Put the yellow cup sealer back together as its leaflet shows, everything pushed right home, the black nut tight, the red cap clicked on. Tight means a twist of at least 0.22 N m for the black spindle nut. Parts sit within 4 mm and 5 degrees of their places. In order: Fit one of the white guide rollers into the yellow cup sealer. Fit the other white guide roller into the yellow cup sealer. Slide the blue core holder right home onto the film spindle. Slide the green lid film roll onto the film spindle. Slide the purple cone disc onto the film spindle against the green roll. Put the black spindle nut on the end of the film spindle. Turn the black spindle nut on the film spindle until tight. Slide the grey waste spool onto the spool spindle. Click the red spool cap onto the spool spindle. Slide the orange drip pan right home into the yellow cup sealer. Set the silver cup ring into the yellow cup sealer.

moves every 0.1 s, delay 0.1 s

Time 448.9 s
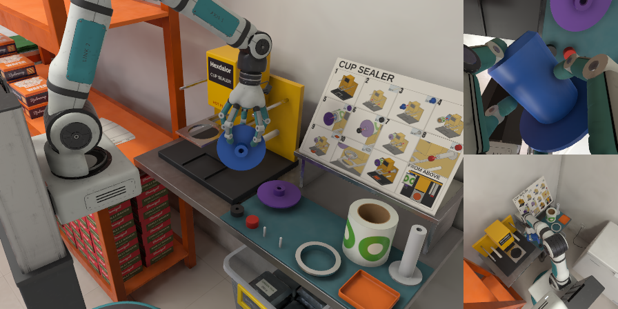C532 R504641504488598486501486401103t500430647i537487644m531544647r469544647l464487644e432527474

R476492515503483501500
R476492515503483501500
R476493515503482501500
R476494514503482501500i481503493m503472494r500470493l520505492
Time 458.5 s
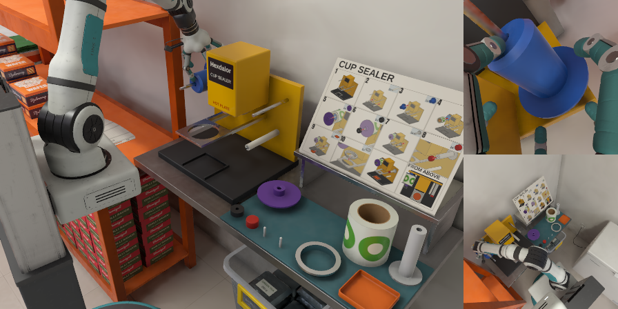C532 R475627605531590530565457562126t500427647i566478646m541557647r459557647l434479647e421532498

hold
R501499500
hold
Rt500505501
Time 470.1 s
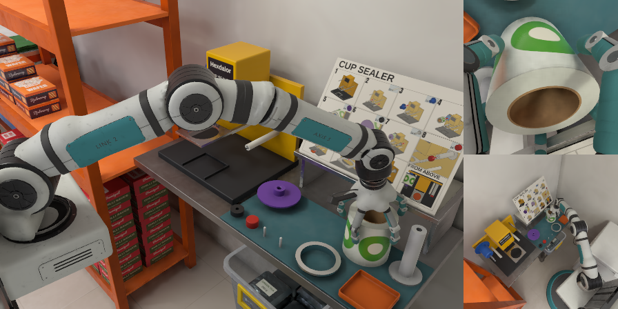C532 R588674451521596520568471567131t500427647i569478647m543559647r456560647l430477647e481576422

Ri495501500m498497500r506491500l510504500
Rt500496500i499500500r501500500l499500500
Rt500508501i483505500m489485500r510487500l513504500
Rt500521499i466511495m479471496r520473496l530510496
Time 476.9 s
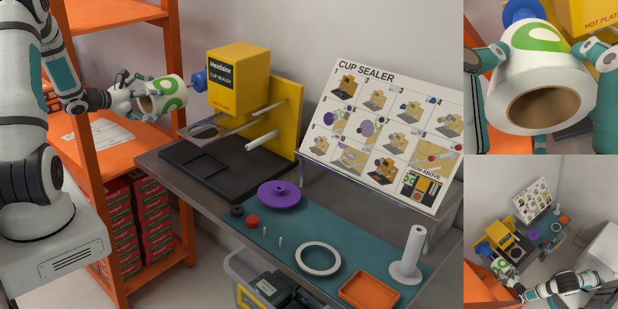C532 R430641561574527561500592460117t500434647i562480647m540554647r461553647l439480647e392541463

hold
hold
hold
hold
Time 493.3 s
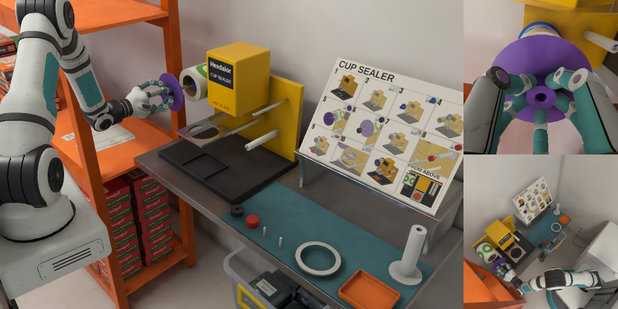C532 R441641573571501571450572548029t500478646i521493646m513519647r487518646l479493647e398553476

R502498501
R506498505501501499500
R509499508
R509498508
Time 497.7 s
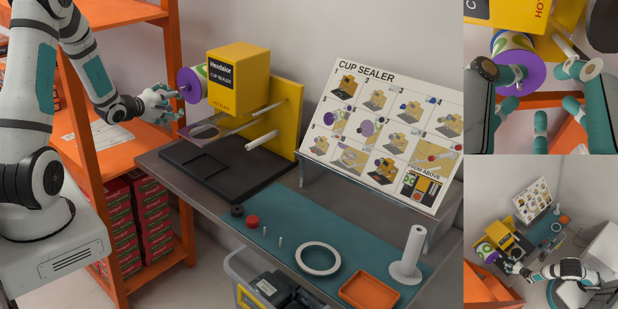C532 R450644555556532576431569522058t500463646i535489646m521530646r478530646l465489646e407536455

R520508455489501511500
R521509456489502511500
R523511458489503512500
R525512460489505512500
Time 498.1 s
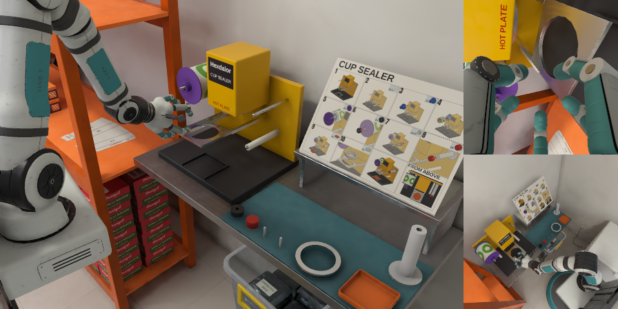C532 R458648535549553569420559511058t500463646i536489646m521530646r478530646l465489646e410528440

R527513462489506512500
R528514464489506513500
R529516465489506513500
R529517466488506512500
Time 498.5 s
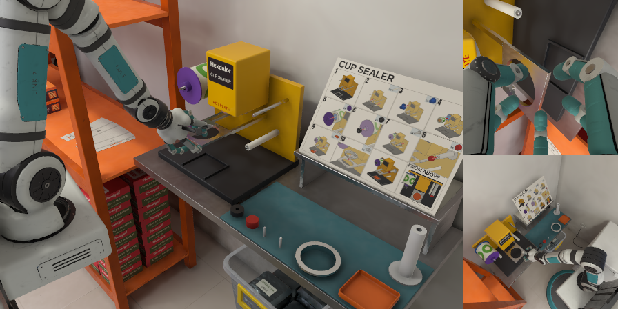C532 R470655518541572555411544509058t500463646i536489646m521530646r478530646l465489646e414526432

R527516471489506511500
R525516475490506510500
R527518474490506510500
R530521472489507512500
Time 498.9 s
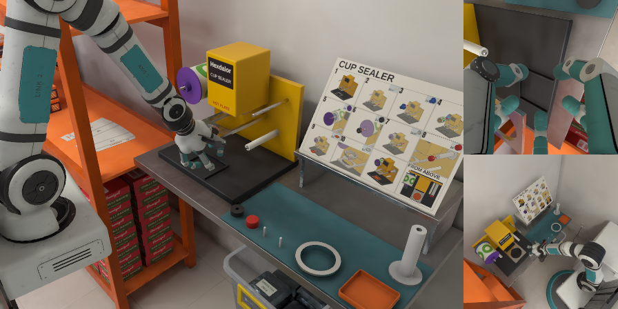C532 R481663506532587539405530511058t500463646i536489646m521530646r478530646l465489646e420528433

R531523473488507513500
R531526476487507513500
R528528479487505512500
R524529483487504511500
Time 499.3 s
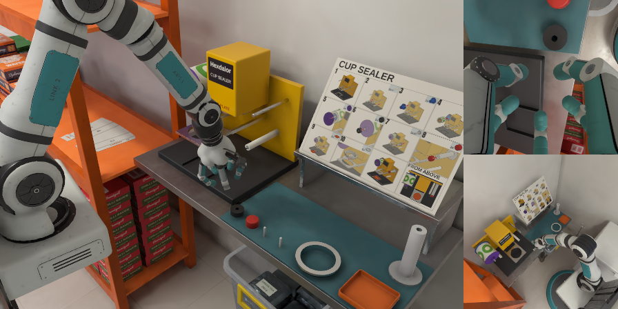C532 R494674494517597520402513517058t500463646i536489646m521530646r478530646l465489646e434535439

R518527488489503510500
R511523493491502508500
R505516496494501505500
hold
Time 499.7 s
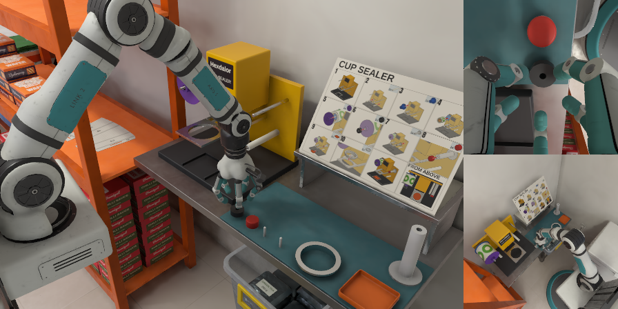C532 R502686488501600502402501521058t500463646i536489646m521530646r478530646l465489646e448546446

R499500499
hold
hold
hold
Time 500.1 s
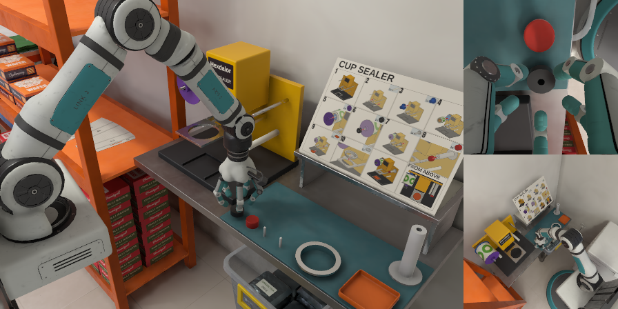C532 R502688488500600500402500521058t500463646i536489646m521530646r478530646l465489646e449548447

hold
R500500500
hold
hold
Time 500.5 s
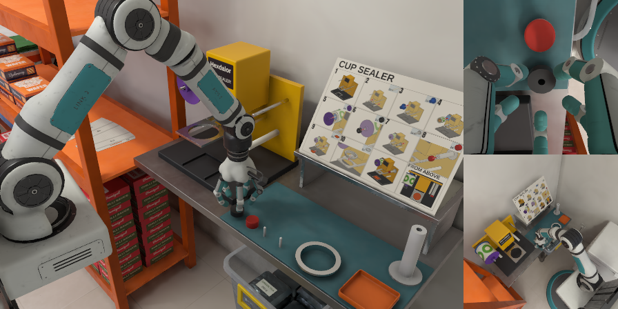C532 R502688488500600500402500521058t500463646i536489646m521530646r478530646l465489646e449548447

R500499499
hold
hold
hold
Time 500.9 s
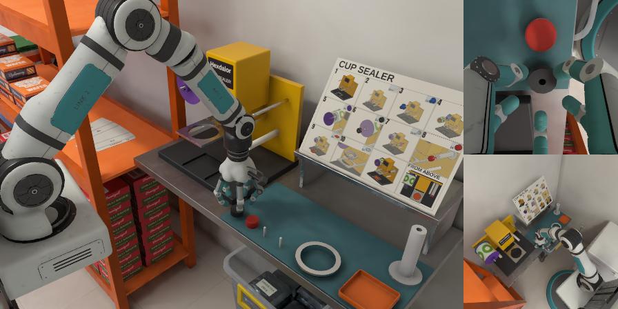C532 R502688489500600500402500521058t500463646i536489646m521530646r478530646l465489646e449548447

hold
R500508499
R500517498
R500520498
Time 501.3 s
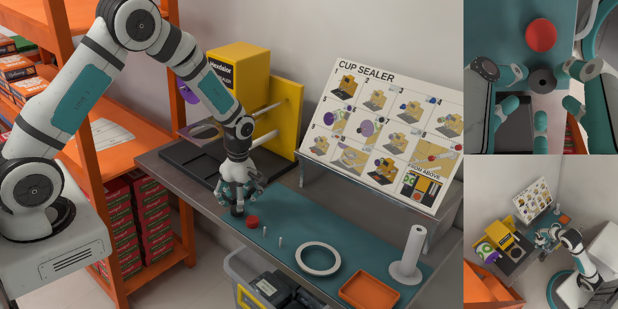C532 R502689489500600500402500521058t500463646i536489646m521530646r478530646l465489646e450549448

R500518499
R500511499
hold
hold
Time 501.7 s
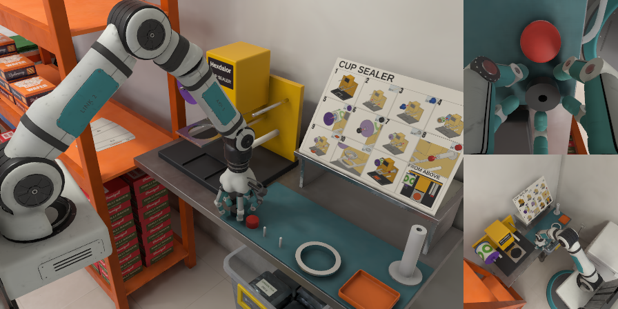C532 R502697488500600500402500521058t500463646i536489646m521530646r478530646l465489646e453553450

Rt500501500i499500500m500499500l501500500
Rt500505500i496501500m498496500r502497500l505502500
Rt500508500i493502500m496493500r505494500l508503500
Rt500510500i490503500m494492500r506491500l510503500
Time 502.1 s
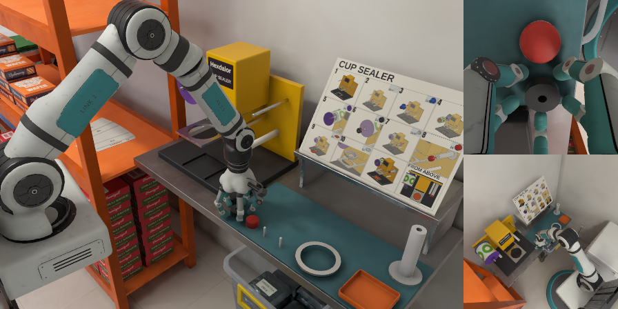C532 R502697488500600500402500521056t500464646i535489646m521529646r479529646l466489646e453553450

Rt500511500i489504500m493491500r507491500l511503500
Rt500505500i496501500m497496500r503496500l505501500
Rt500499500i500501500m500501500r500501500l502501500
Rt500508496i489503495m493491495r507491495l510503495
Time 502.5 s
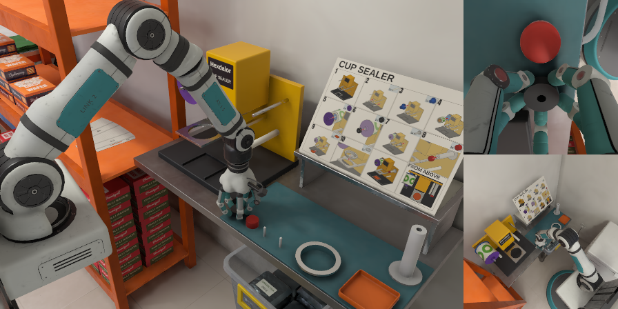C532 R502697488500600500402500521038t500474647i526492647m516522647r484522647l475492647e453553450

Rt500516492i479507489m487482489r513482489l520507489
Rt500521489i472509483m482475483r517476483l527509483
hold
Ri473508484m483477483r517478484
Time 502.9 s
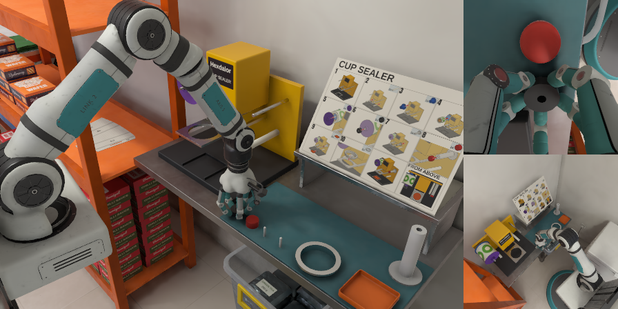C532 R502697488500600500402500521036t500475646i525492646m516521646r485521646l477492646e453553450

R500498499
R500492499
R500485499
R499482499
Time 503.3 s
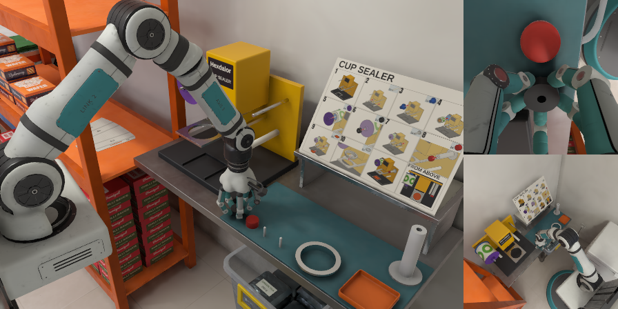C532 R502696488500600500402500521035t500475646i525492646m516521646r484520646l477492646e453552450

R499483499
R500489499
hold
hold
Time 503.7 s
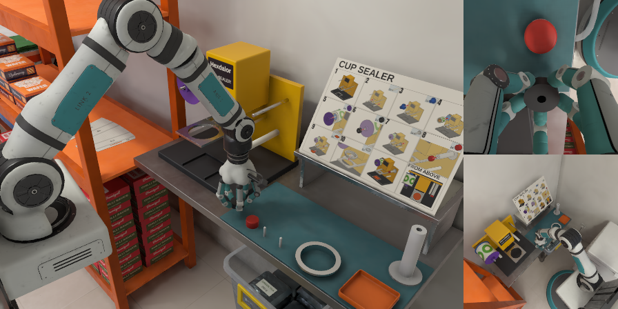C532 R502690488500600500402500521035t500475646i525492646m516521646r484520646l477492646e450549448

hold
Ri473507485r518479485l525509485
hold
hold
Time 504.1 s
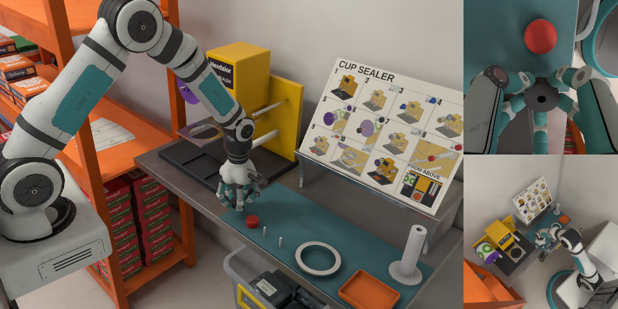C532 R502690488500600500402500521035t500475646i525492646m516521646r485520646l477492646e450549448

hold
hold
hold
R499497499501500499500
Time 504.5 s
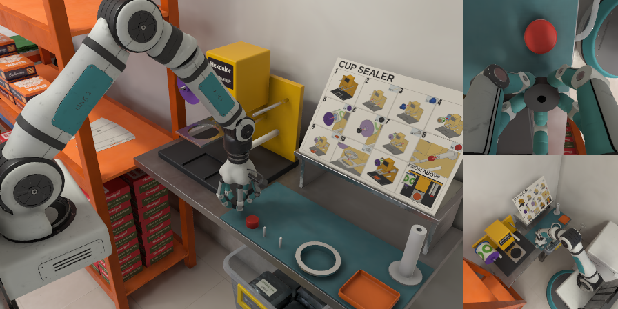C532 R502690488500600500402500521035t500475646i525492646m516521646r485521646l477492646e450549448

R498487500504500496500
R495475501508501493500
R487465506512500488500
R480460513515499485500
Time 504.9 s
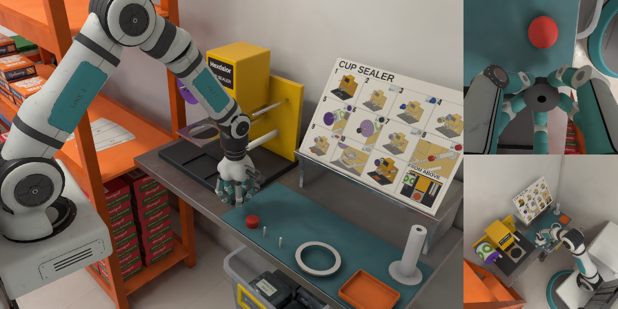C532 R502684489506600506402504522035t500475646i525492646m516521646r485521646l477493646e446544445

R474460519516497484500
R470463524516496484500
R468468527515495484500
R466472530515494485500
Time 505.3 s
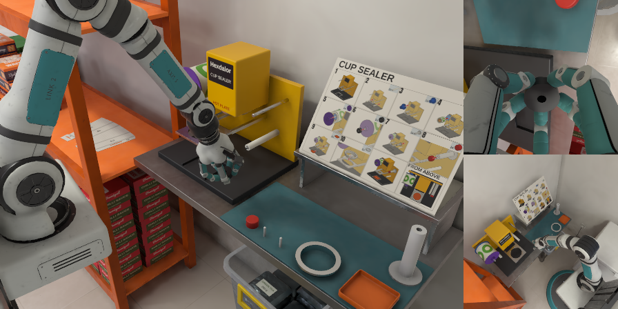C532 R491667498528591530405523521035t500475646i525492646m516521646r485521646l477493646e427531435

R465475532514494485500
R464476534513494485500
R464479535512493486500
R465481536512493486500
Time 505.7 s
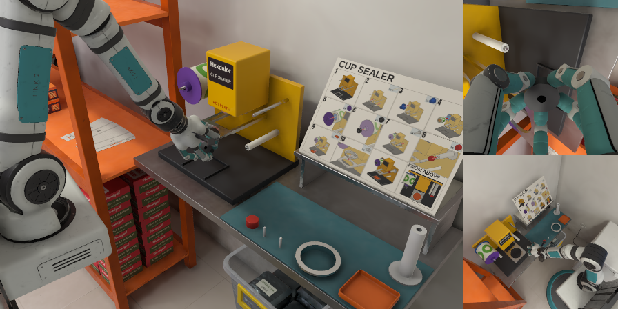C532 R477656513544574550411541519035t500475646i525492646m516521646r485521646l477493646e416527432

R466483537512494487500
R467485538511494487500
R468487540510495487500
R469488541510496487500
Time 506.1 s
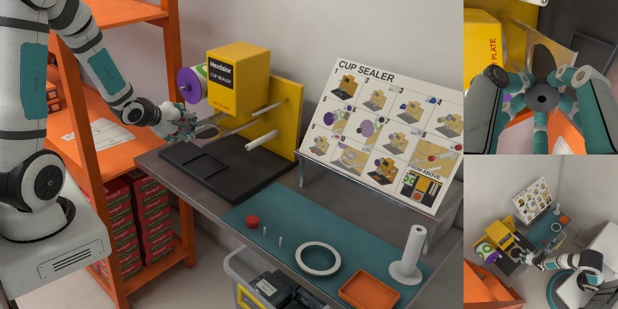C532 R462648530552554566419555519035t500475646i525492646m516521646r485521646l477493646e410528438

R471490542510497487500i473507483m481478483r518480485l525508485
R473492544511499487500
R476494546511501487500
R480496548511503487500
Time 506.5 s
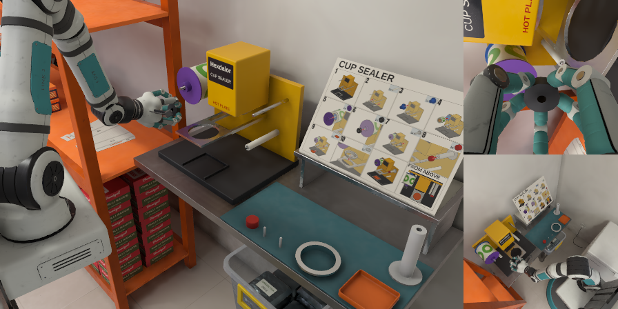C532 R449643550559532574430567526035t500475646i525492646m516521646r485521646l477493646e406534453

R488498548512505488500
R496500546512506490500
R505501535510506492500
R511500522507506495500
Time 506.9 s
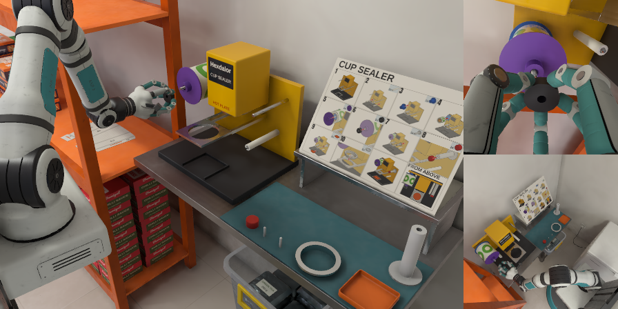C532 R443642572568508573446573542035t500475646i525492646m516521646r485521646l477493646e401549473

R509499510504503498500
hold
hold
R500498498
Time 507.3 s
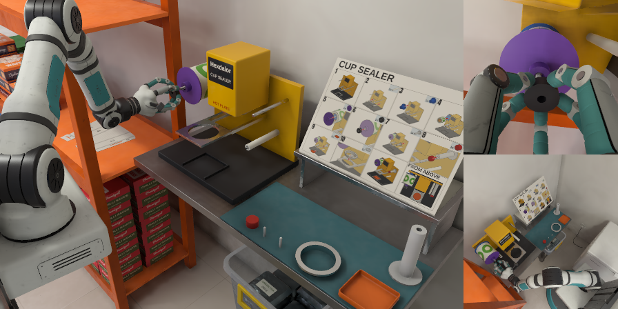C532 R447642578572500570451572550035t500475646i525492646m516521646r485521646l477493646e401556479

hold
hold
hold
R500498498
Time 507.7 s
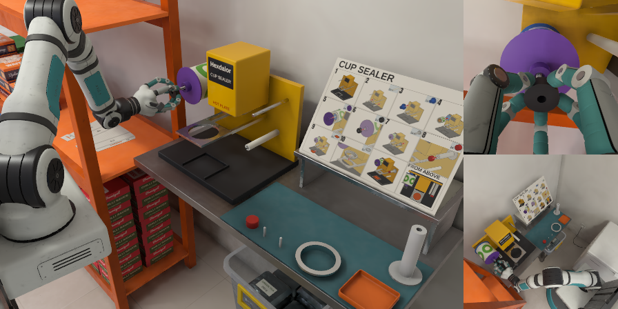C532 R447642578572500570451572549035t500475646i525492646m516521646r485521646l477493646e401556479

hold
hold
hold
hold
